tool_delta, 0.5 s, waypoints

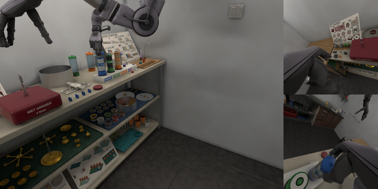R -292 234 1191, -1 100 0, 4 0 -100, 52, tips 15 14 124, 24 81 125, 5 82 125, -11 40 63, -27 38 57. L -355 68 560, 0 100 0, 98 0 18, 96, tips 15 12 123, 26 -105 124, 5 -106 125, -16 -106 122, -40 -102 103. Base. Camera 1252, -1 42 91, 100 3 0

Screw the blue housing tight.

R501499501501500597485t501513498i499491499m500490498r500500495l500500497 L500500500 B500500500
